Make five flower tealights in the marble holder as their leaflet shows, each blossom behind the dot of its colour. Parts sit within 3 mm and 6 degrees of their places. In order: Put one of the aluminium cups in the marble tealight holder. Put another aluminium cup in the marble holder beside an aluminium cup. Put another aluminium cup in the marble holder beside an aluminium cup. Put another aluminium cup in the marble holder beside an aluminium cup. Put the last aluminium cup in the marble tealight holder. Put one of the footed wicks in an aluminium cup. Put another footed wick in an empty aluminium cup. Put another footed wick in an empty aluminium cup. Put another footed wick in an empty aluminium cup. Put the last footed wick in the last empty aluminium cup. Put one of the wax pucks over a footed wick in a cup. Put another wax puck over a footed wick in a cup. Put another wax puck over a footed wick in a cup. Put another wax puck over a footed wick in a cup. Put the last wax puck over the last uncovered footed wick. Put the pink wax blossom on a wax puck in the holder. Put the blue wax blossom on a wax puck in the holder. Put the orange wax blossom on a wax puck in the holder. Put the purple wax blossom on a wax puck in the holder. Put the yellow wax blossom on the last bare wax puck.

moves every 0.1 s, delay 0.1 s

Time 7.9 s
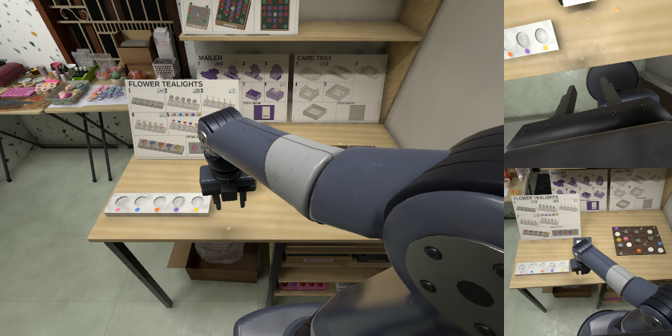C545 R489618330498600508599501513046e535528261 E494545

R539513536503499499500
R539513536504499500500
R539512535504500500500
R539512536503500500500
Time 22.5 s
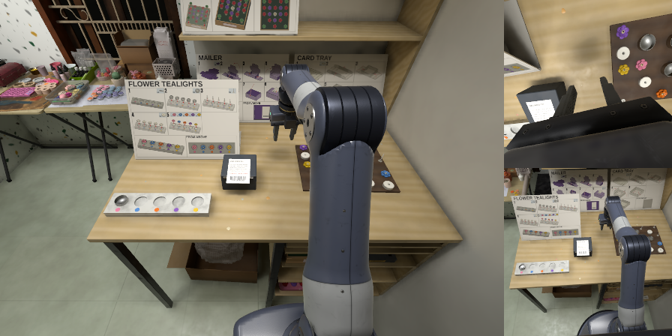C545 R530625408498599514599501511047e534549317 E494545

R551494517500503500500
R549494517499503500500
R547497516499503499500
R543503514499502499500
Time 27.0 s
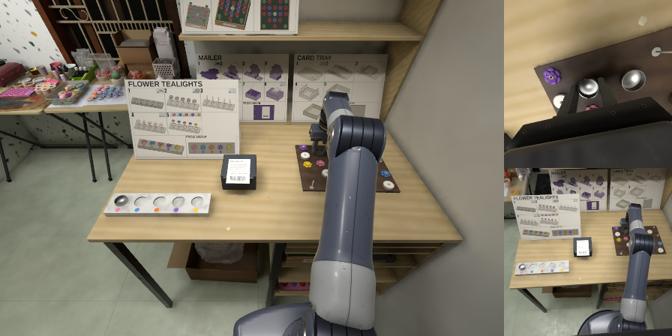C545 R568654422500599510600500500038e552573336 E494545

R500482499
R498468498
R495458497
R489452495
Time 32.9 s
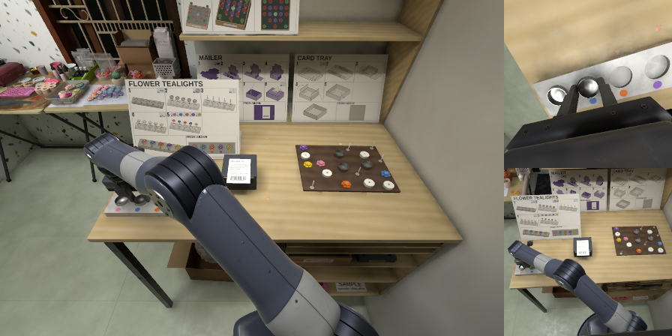C545 R410652359500600510600500499038e475569305 E494545

hold
hold
hold
hold
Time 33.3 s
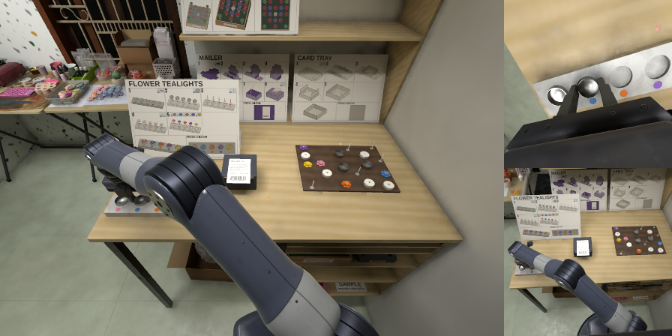C545 R410652359500599511600500500039e475569305 E494545

hold
hold
R501491500
R501482500
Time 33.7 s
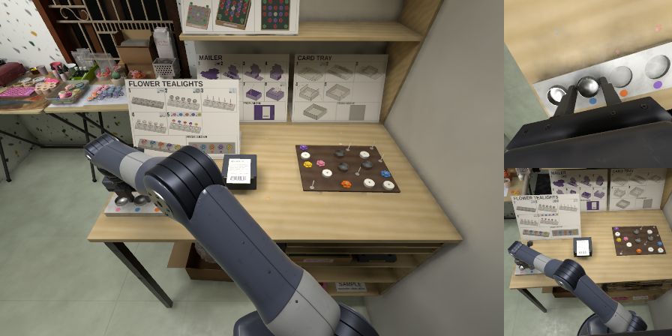C545 R410652359500599511600500500046e475569305 E494545

R503468500
R506458500499500500500
R513454502
R521458503499500500500
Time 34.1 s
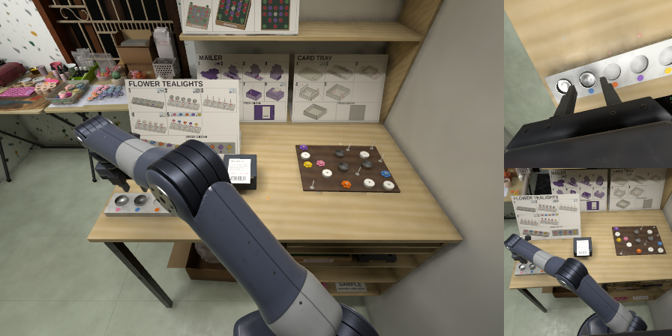C545 R411637359500599510600500500046e478565304 E494545

R531472506
R541488509499500500500
R548498510
R553501511
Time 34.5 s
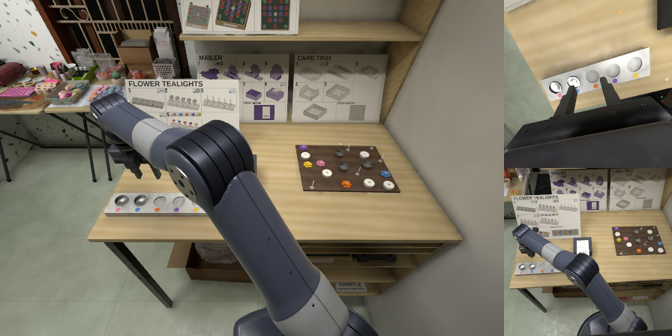C545 R426627362500600509600500500046e487555302 E494545

R555503511499501500500
R554503511
R553503511499500499500
R554503511499500499500
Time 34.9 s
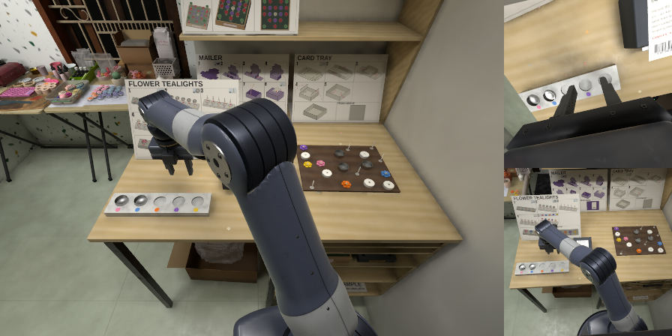C545 R449629368499600508600501499046e500546301 E494545

R555503512
R554503512499500500500
R554503511
R553503511
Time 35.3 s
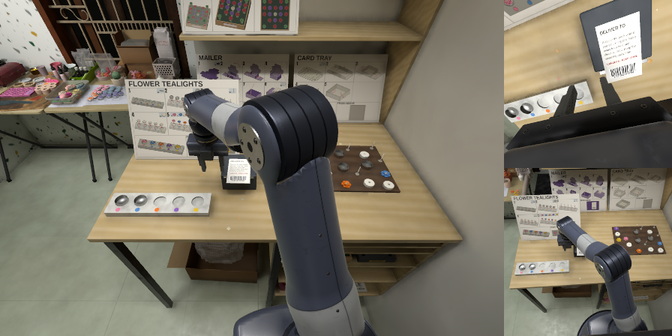C545 R472631373499600506600501499046e511542301 E494545

R554503511499501499500
R553503512
R553503511
R554503511499500500500
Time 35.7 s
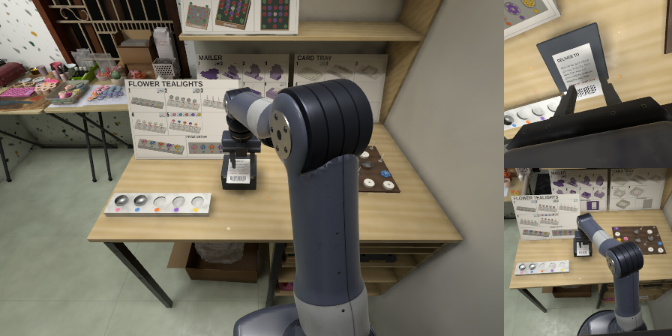C545 R495632379500600505600500498046e520540302 E494545

R554503511
R553504512
R554504511499500499500
R553503511
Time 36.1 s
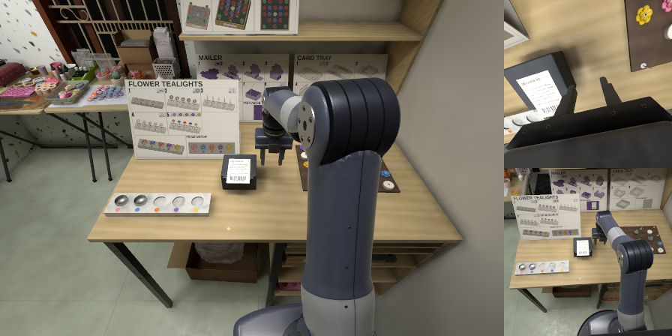C545 R519634384499600504600501498046e529540305 E494545

R552503511
R554503511499501500500
R554504512
R553504512
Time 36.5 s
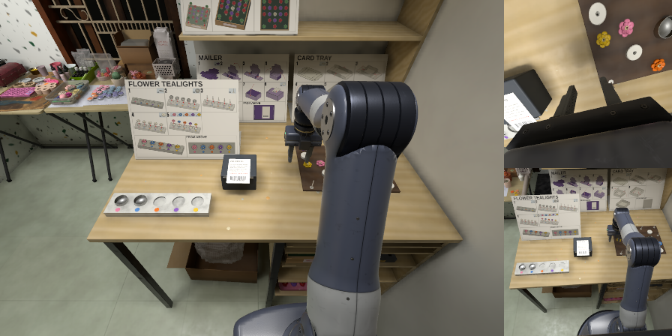C545 R542636390499600502600501498046e538543310 E494545

R553503511500500499500
R553503511499500499500
R553504511
R552505511499501500500
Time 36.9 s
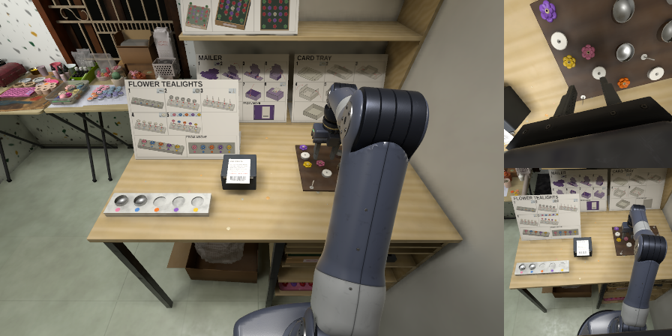C545 R565638395500600501600500498046e547549316 E494545

R548509510
R541515508
R525517505500500499500
R511515502
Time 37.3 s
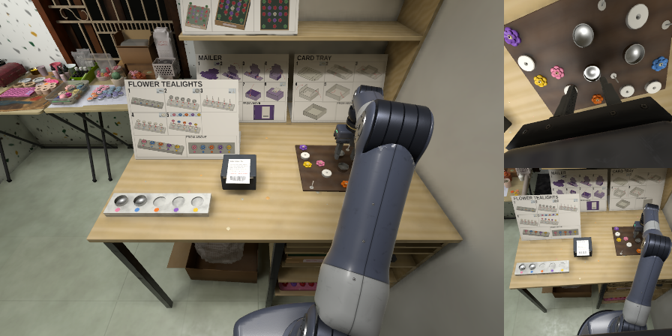C545 R585643400499600500600501497046e558558323 E494545

R502509500
hold
hold
hold
R500499499
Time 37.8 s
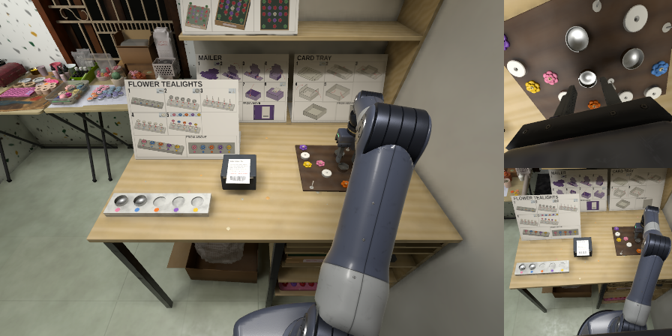C545 R586646400500600500600500497046e559560325 E494545

hold
R499499499
hold
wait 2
R500505499
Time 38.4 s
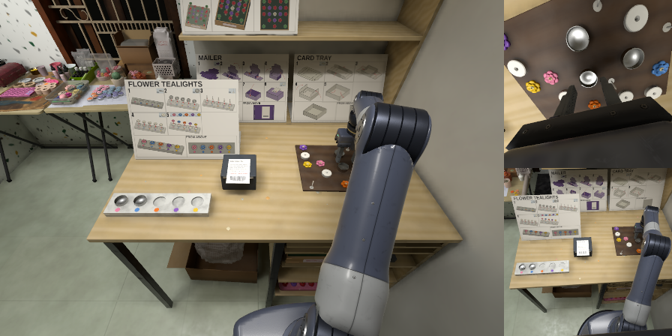C545 R586646400500600500600500497046e559560325 E494545

R500510499
R500514500
R500516500
R500513499
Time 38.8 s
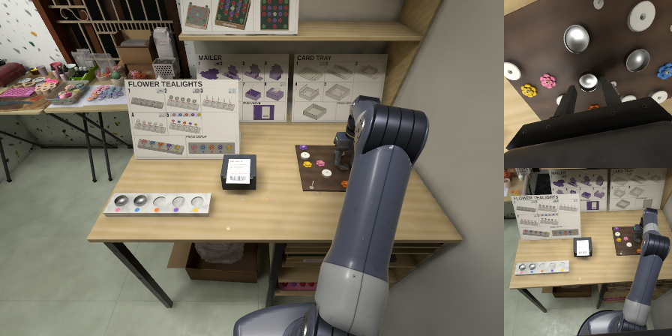C545 R586651400500600500600500497046e560561326 E494545

R500507499
R500503499
R500501499
R500500499
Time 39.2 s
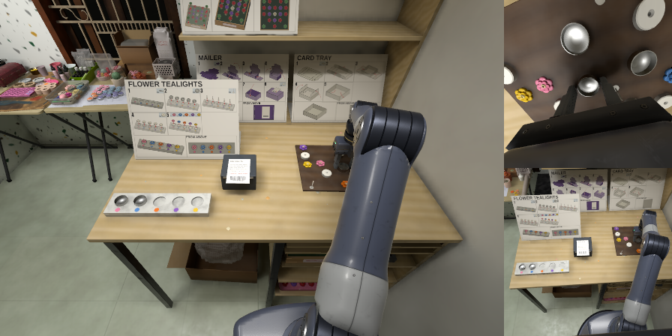C545 R586655400500600500600500497046e560563327 E494545

R500500499500500500497
hold
hold
R500499499500500500497
hold
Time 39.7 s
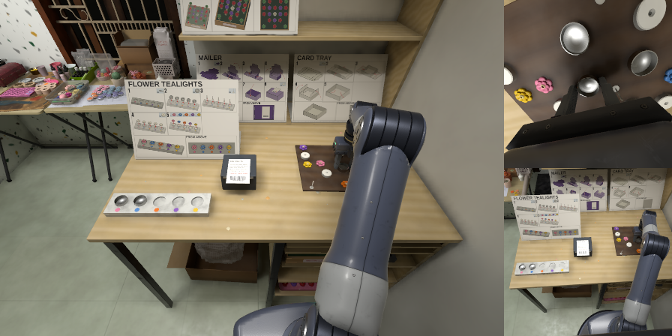C545 R586655400500600500600500497043e560563327 E494545

R500499499500500500497
hold
R500499499500500500497
hold
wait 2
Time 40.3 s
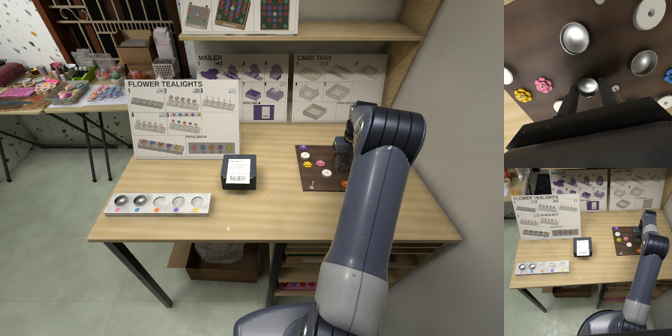C545 R586655400500600500600500497038e560563327 E494545

hold
R499491499
R498482499
R492470498
R484463495
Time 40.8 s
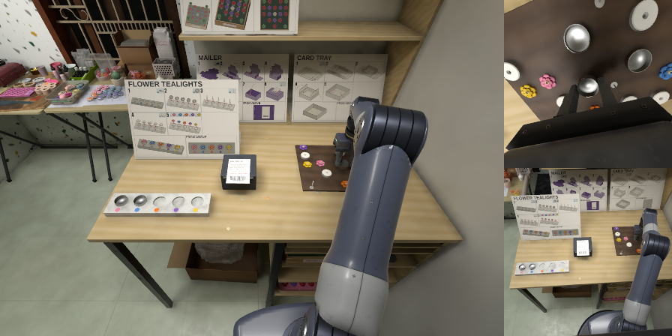C545 R585650400500600500600500497038e560561326 E494545

R470468491
R457480488
R450488487
R447491486
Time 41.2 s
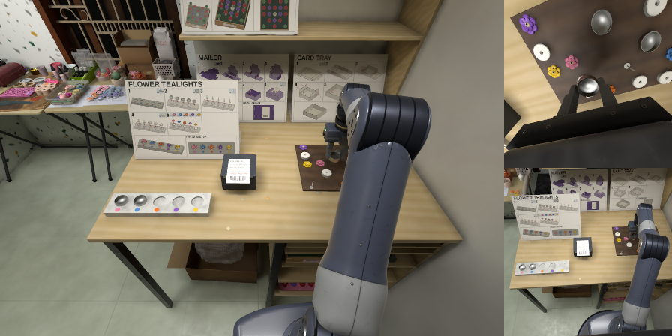C545 R570638396500600500600500497038e552553320 E494545

R447493486500499500500
R446493486
R447494486
R447494486500500501500
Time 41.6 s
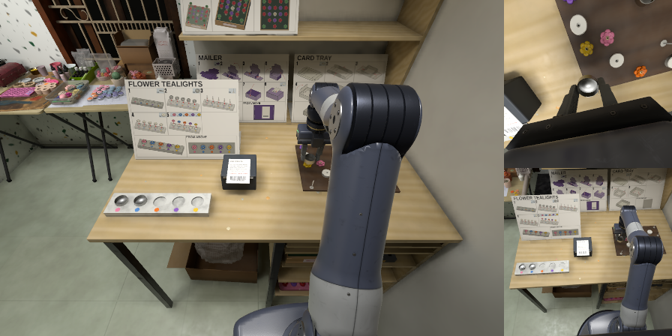C545 R547635390501600500600499498038e542545313 E494545

R447493486
R448493486
R446493486
R446494486
